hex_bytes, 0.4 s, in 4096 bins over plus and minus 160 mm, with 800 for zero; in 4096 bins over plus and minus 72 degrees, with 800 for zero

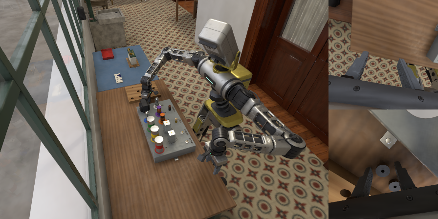R -145 1003 1142, 0 100 0, -29 0 -96, 46. L 206 813 480, 0 100 0, -33 0 95, 60. Base. Camera 1020, -1 69 73, 100 2 0

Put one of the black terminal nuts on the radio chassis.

7FF7FF80F800800800A40800800800800800800741800800800
